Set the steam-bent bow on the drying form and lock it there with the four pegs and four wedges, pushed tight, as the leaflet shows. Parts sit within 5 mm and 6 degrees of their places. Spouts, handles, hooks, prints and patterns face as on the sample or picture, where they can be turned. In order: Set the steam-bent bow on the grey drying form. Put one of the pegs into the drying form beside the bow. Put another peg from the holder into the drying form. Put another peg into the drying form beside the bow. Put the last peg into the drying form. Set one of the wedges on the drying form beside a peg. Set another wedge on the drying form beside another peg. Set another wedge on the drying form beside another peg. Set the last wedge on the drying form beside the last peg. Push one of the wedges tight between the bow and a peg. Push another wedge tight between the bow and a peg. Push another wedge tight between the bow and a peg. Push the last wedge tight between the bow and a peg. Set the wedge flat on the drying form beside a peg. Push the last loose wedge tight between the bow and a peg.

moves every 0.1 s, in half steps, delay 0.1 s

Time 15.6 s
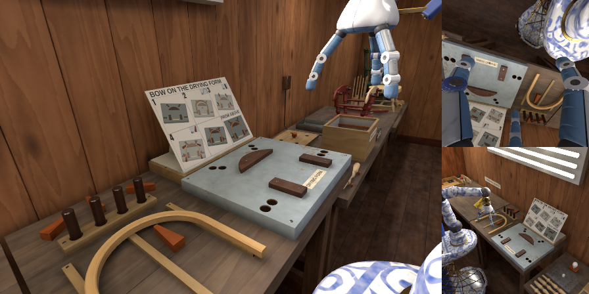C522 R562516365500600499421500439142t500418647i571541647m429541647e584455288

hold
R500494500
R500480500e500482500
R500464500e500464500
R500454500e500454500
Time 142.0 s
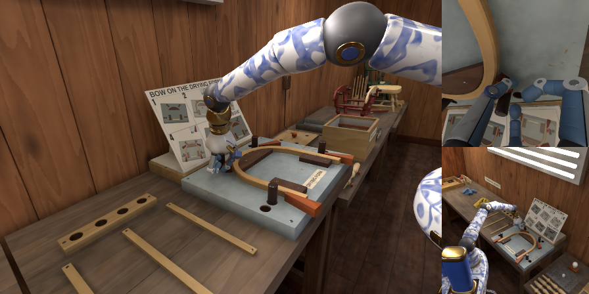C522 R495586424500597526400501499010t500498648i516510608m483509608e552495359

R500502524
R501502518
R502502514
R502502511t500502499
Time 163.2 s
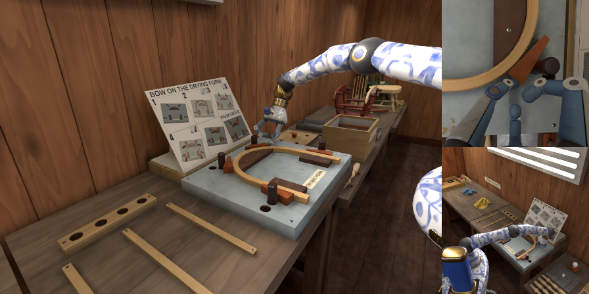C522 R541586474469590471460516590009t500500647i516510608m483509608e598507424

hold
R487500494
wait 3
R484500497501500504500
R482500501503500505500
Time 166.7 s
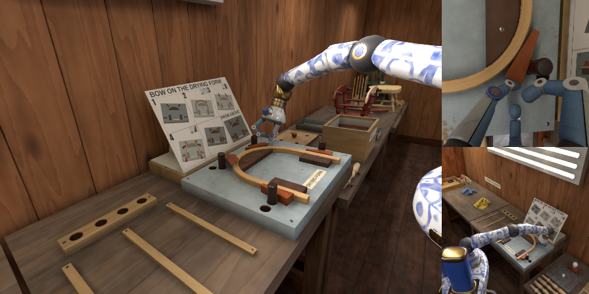C522 R539586475467591475460511591011t500502645i516510608m483509608e598506423

R482496485495500503500t500496502
R485496483494498501500
R485496481494498501500t500494503
R485496481t500492505
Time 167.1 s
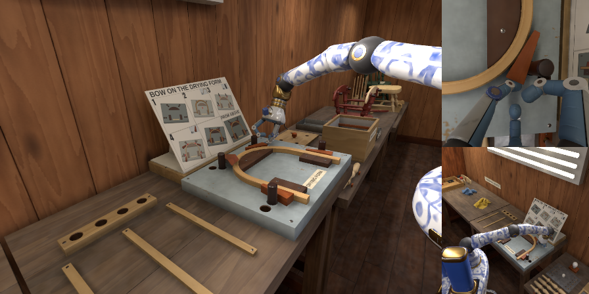C522 R539586474468591472460514591013t500505643i516510608m483509608e597507423

R485498483496498501500
R484498485496498501500
R484500487t500489506
Rt500488507
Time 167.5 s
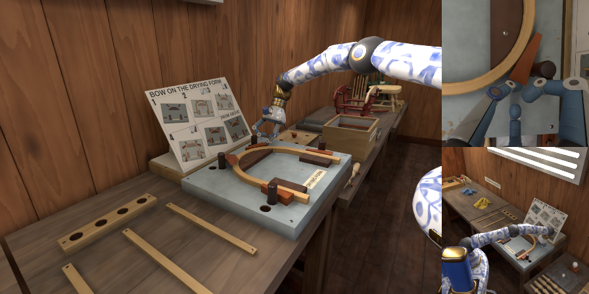C522 R539586474468590471460515591013t500505644i516510608m483509608e597507423

Rt500486507
Rt500485508
Rt500484508
Rt500484508
R485500481496498501500t500483509
R484500477494498501500t500482509
R484500475494498501500t500481509
R484500475494498501500
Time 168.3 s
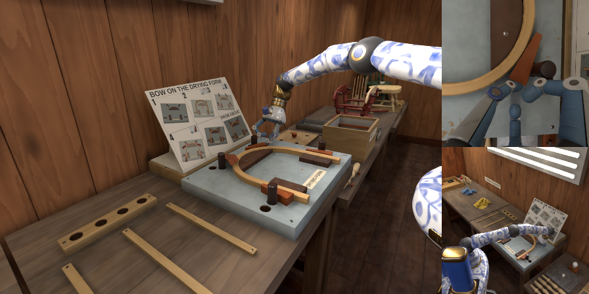C522 R539586473468590470461516591014t500506643i516510608m483509608e597507423

Rt500479510
R481500481496496501500t500478511
Rt500476511
R481502481
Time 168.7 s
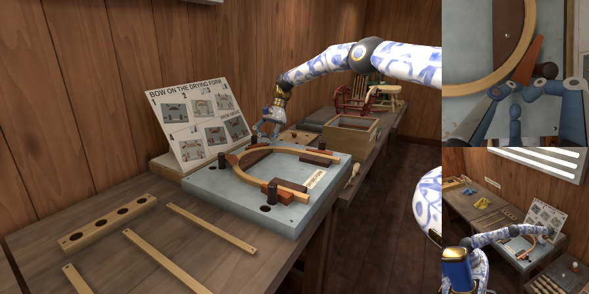C522 R540586473469590469461518590014t500506643i516510608m483509608e597507423

Rt500475511
Rt500474512
Rt500472512
R482502477
R480502474496496501500t500471512
R478502474494496501500t500470512
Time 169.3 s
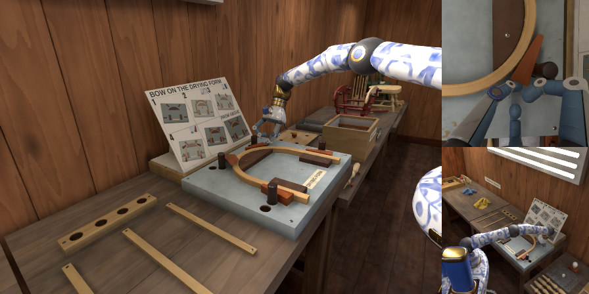C522 R540586472469590469461518590013t500505644i516510608m483509608e597507423

R478502474t500469512
R478502474t500468512
Rt500467513
Rt500467512
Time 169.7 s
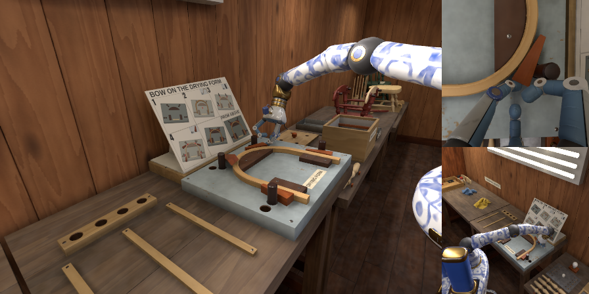C522 R540586472470590468461519590011t500503645i516510608m483509608e597507423

Rt500469510
R475504480495498503500
Rt500474508
R475504478t500476508
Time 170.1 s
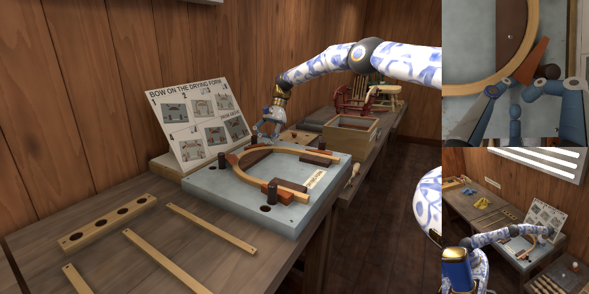C522 R540585472470590468461519590013t500495649i516510608m483509608e597507423

Rt500477508
Rt500478507
hold
R479504482
R484504485t500480507
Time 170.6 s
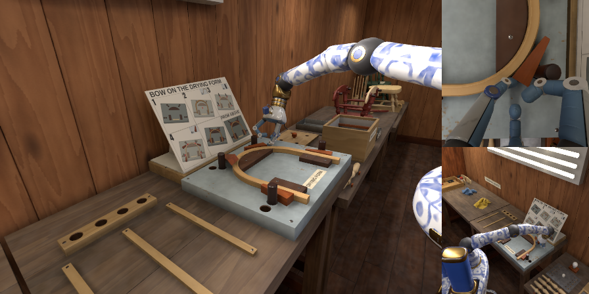C522 R540585471471590467460520590013t500495649i516510608m483509608e597508423

R488504488497500504500t500482507
R493504491
R499502494t500484506
R504502499500498502500t500487504
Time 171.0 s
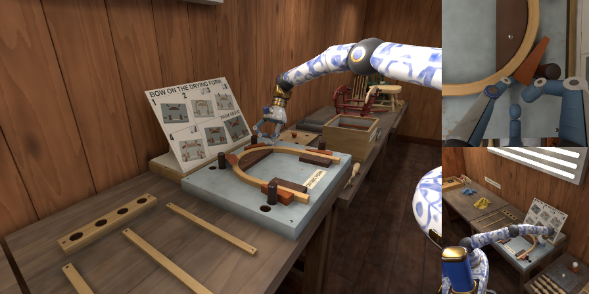C522 R540585472470589467460519590014t500493651i516510608m483509608e597508424

R510502500t500489503
R516500503t500491503
R512500502
hold
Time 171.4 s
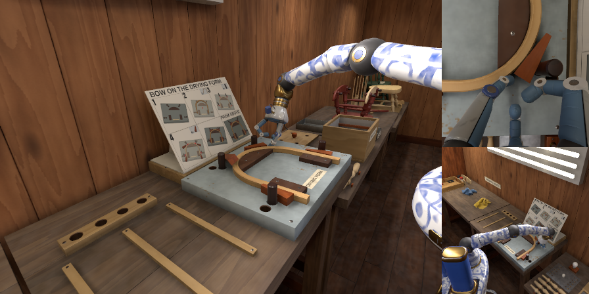C522 R542585473469589467459519589017t500488652i516510608m483509608e599508424

Rt500496501
Rt500498500
R502498498t500500499
R506490503t500501499
R507478507t500502499
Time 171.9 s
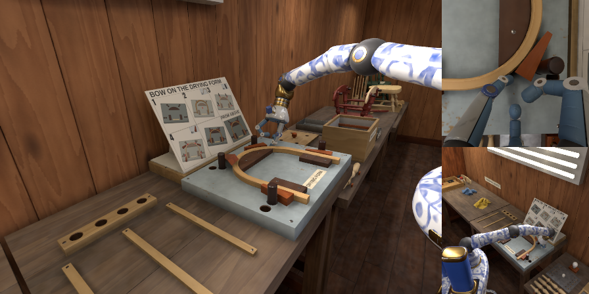C522 R543585473469589467459519589017t500488651i516510608m483509608e599507424

R509460510504496501500t500510496
R505448505506488499500t500511496
R494444489513474494500
R476448474520462491500
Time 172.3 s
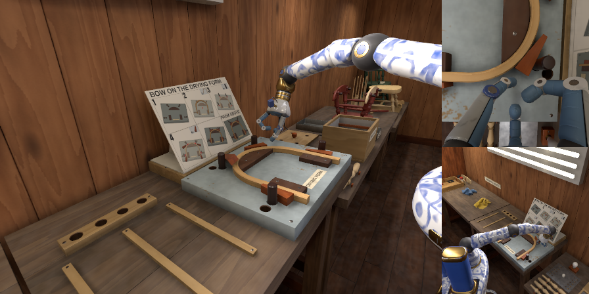C522 R544576474472591468454516587011t500498648i516510608m483509608e598502423

R468452464522454490500t500501499
R468460462520454489500
R474472471513466492500
R483480481507478495500
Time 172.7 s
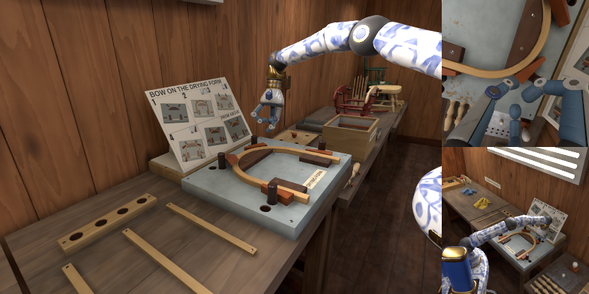C522 R538567467487596476430508571010t500500647i516510608m483509608e591493416

R493490493503490496500
hold
hold
hold
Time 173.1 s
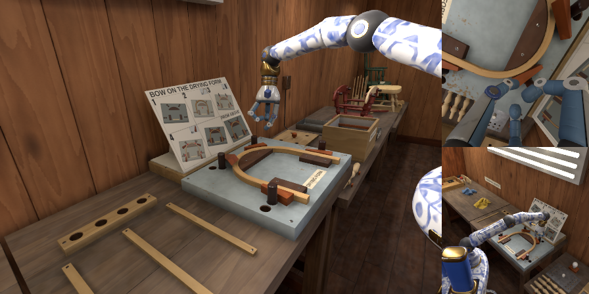C522 R537566466491597477425508566010t500500646i516510608m483509608e590492415

hold
Rt500488505i503501511m497502511
Rt500467509i518510531m483510531
Rt500437504i540523537m460523537
Rt500434495i548528524m452528524
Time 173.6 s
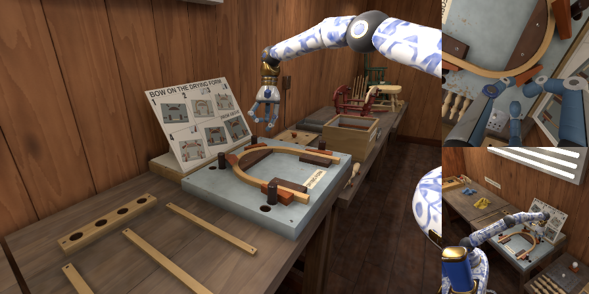C522 R537566466491597477425508566040t500476654i526515632m474515632e590492415

Rt500455492i533519508m467519508
Rt500479494
Rt500493497i507504498m493504498
Rm495503499
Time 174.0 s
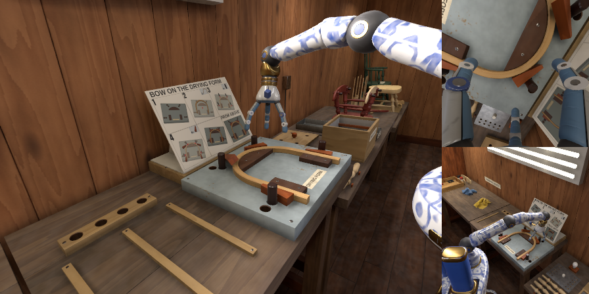C522 R537566466491597477425508566141t500420648i567539648m433538648e590492415

R500500498500498500500t500502499i499499499m501500499
R497500491504488499500t500508500i493496500m508495500
R495498483509474495500t500513500i490494500m510494500
R491496470516452490500t500512500i490494500m510494500
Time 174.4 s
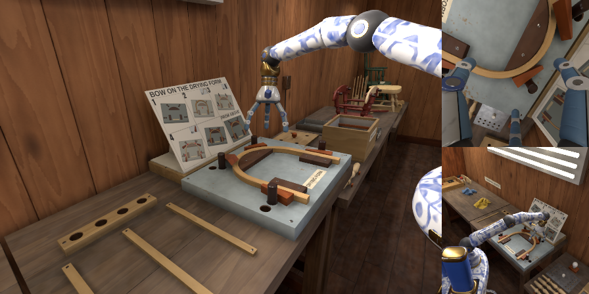C522 R537566465493597479422508562133t500424647i564537647m436537647e589490413

R488496462520432487500t500508500i490494500m510495500
R486496453519420481500t500505500i490494500m510495500
R484496453516420476500t500504500i490494500m510494500
R484496453513422474500t500506500i490494500m510494500e468484462
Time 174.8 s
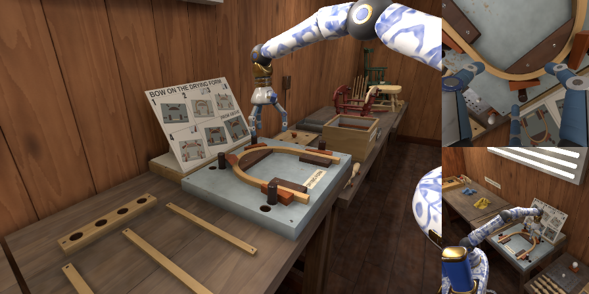C522 R535565457511599492402512518106t500436647i552530647m448530647e583483405

R485496455509426473500t500507500i490494500m510494500e471488465
R490496466504444478500t500509500i490494500m510494500
R494498477501464484500t500509500i490494500m510494500
R498500489499482492500t500509500i489494500m510494500
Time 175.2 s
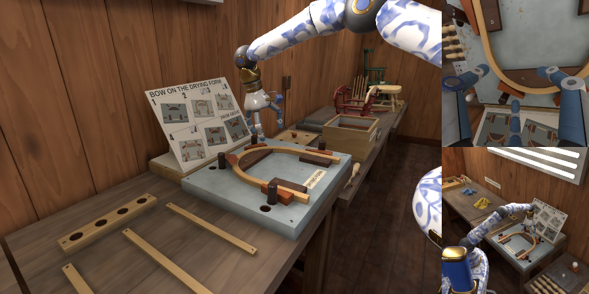C522 R533564449528596507408529472081t500445647i540522647m460523647e578481399

Rt500508500i489494500m511494500
Rt500510500i495497500m505497500
Rt500512500i495497500m505497500
Rt500512500
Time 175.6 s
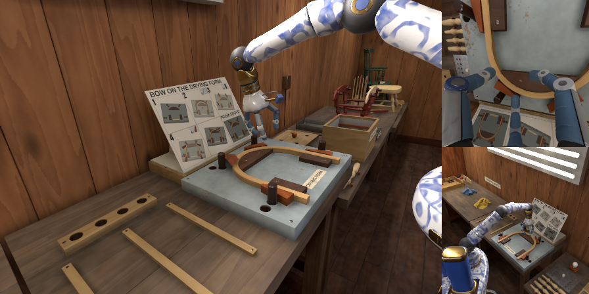C522 R532564448530595508410530468058t500457647i529517647m470517647e577482398

Rt500502499i496498499m504498499
Rt500502500i499500500m501499500 B504501500
Rt500502500i499500500m501499500 B511502500
Rt500506499i495497498m505497498 B520503500
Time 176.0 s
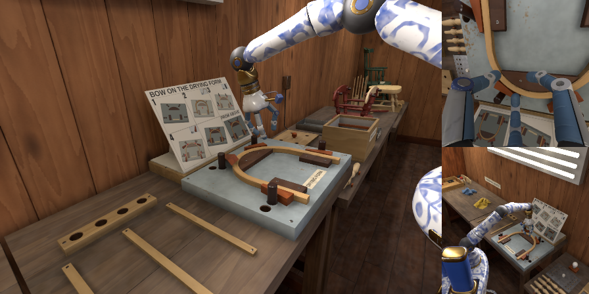C522 R532564448529595507410530468049t500464647i526515647m473515647e576482398

Rt500501500i501500500m500500499 B527505500
Rt500501500i500499500m501500500 B534506500
Rt500505499i496497499m504498499 B539507500
Rt500501500i501501500m499501501 B541507500
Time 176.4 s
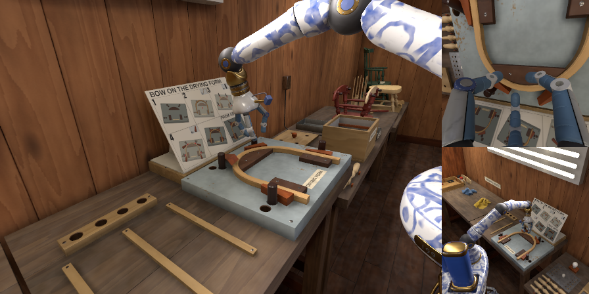C522 R520564444529595508410530468044t500467646i525514646m475514646e563482393

Rt500501501i502502501m497501501 B541507499
Rt500499501 B539507499
B535506500
B530505500
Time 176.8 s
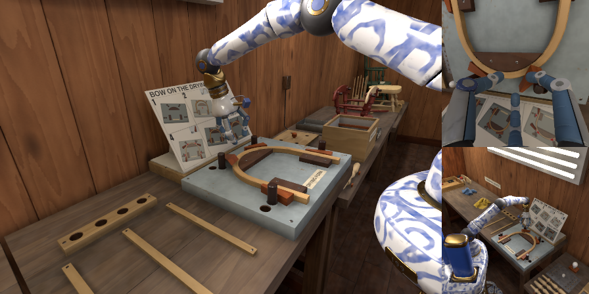C522 R503564438530595507410530468045t500469647i526515647m474515647e547482387

B522504500
B514503500
hold
hold
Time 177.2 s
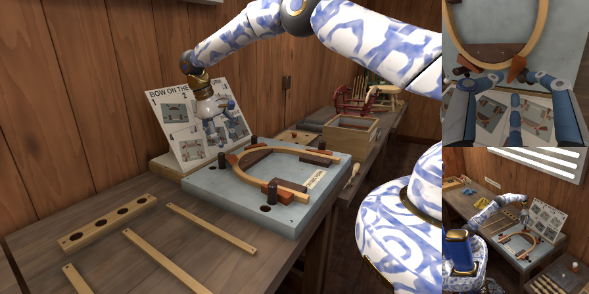C522 R495564435530595508410531468045t500469647i526515647m473515647e540482385

hold
hold
hold
hold
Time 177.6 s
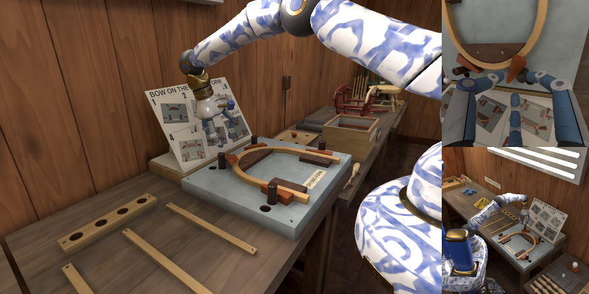C522 R495564435530595507410530468045t500469647i526515647m473515647e540482385

R500508502499500496500
R497520504500500490500
R493536507499502482500
R493546507498502477500
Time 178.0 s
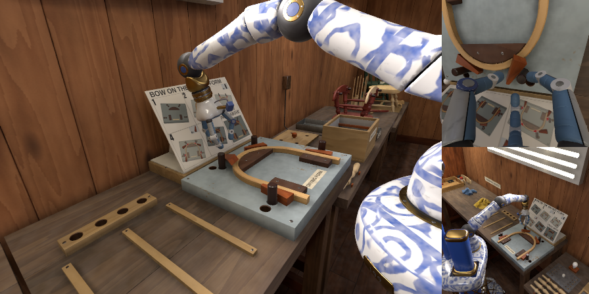C522 R495567436534594507412535468045t500469647i526515647m473515647e536489386

R493542505497500479500
R495528503498500486500
R500512502
R500506500500500498500
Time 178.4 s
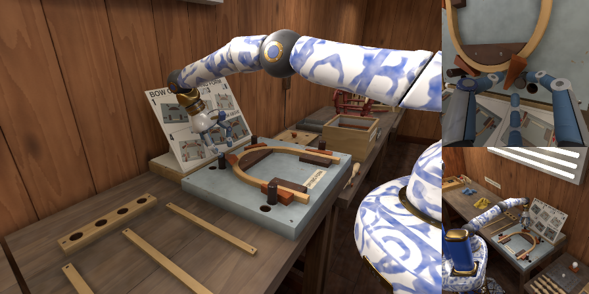C522 R494574437546589505417545468045t500469647i526515647m473515647e530504386

hold
hold
hold
R504508501
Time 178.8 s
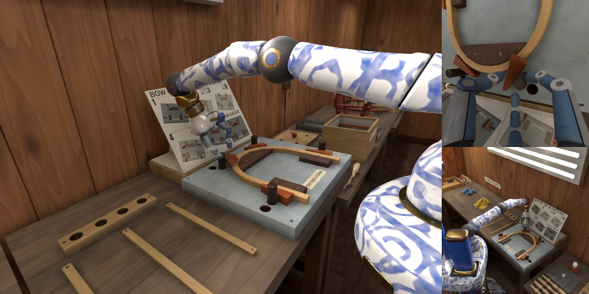C522 R494575437547588505417546468045t500469647i526515647m473515647e530505386

R510518500500500498500
R514526500
R516528503
R514526502
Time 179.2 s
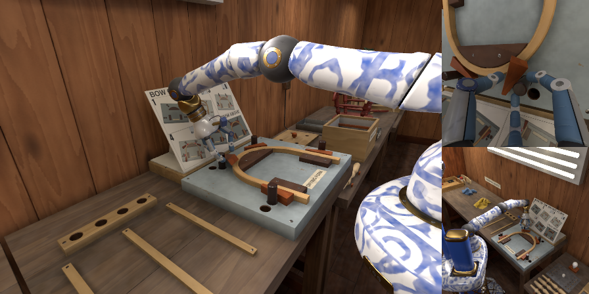C522 R497580437547588505417546468045t500469647i526515647m473515647e531504387

R512522502t500504500i497498500m503499500
R508514499t500506500i495497500m505498500
R504506501t500506500
Rt500506500i495497500m505497500
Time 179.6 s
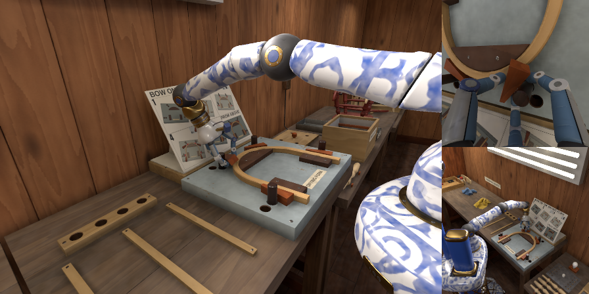C522 R499583437547588505417546468036t500474647i522513647m477513647e531503388

Rt500500499i495497500m504497500
Ri495497500m504497500
Ri495496499m500500499
Rt500501500i494496500m499500500
